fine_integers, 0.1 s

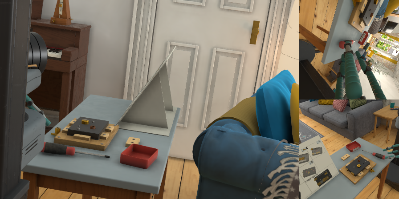R 421 17 70, 13 -76 -64, 91 -16 38, 48. Camera -883 -416 529, 97 9 -24, 13 -98 12
42071,1707,6995,18880,13257,-4620,4784

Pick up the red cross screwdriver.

42296,-1,4595,18801,13375,-4573,4783
